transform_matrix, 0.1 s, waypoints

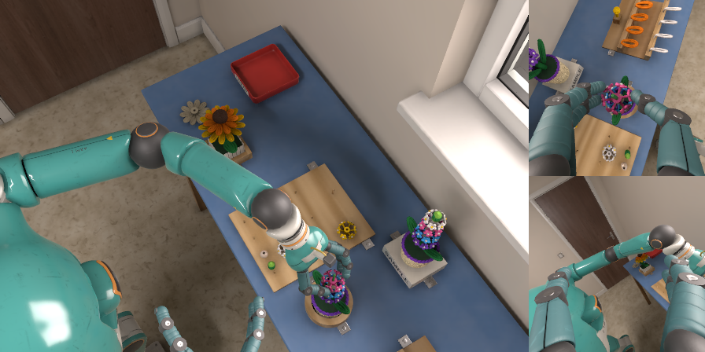R 311 -222 1218, 35 93 -7, 83 -35 -43, 126, tips 0 -75 146, 12 74 147, -12 74 147. L 548 -231 968, 24 -52 -82, -96 -24 -13, 37, tips 0 28 145, 12 -24 146, -12 -29 147. Base. Camera 304 -453 2014, 22 42 -88, 83 -55 -5
right matrix: 0.427 0.832 0.354 0.311 -0.097 -0.348 0.933 -0.222 0.899 -0.433 -0.068 1.218; gripper: 0.126; thumb: 0.000 -0.075 0.146; index: 0.012 0.074 0.147; middle: -0.012 0.074 0.147
left matrix: 0.129 -0.962 0.240 0.548 -0.818 -0.240 -0.522 -0.231 0.560 -0.129 -0.818 0.968; gripper: 0.037; thumb: 0.000 0.028 0.145; index: 0.012 -0.024 0.146; middle: -0.012 -0.029 0.147
base: 0.000 0.000 0.000

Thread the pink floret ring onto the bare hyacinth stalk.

right matrix: 0.427 0.831 0.357 0.311 -0.096 -0.351 0.931 -0.223 0.899 -0.432 -0.070 1.218
left matrix: 0.129 -0.962 0.241 0.548 -0.819 -0.240 -0.521 -0.231 0.559 -0.130 -0.819 0.964; index: 0.012 -0.025 0.146; middle: -0.012 -0.030 0.147
base: 0.000 0.000 0.001
